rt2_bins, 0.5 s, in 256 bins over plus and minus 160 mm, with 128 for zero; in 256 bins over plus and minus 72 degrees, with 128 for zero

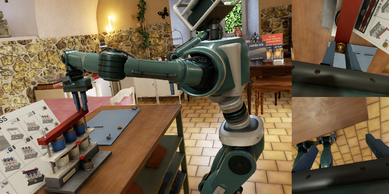R 349 -330 982, 0 0 -100, 0 -100 0, 110. L 522 332 1088, 0 -1 -100, 99 13 0, 23. Base. Camera -175 1058 1341, 46 -85 -25, -89 -44 -13

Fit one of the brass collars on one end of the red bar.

0 128 128 128 128 128 128 0 128 127 126 128 128 128 225 128 128 128
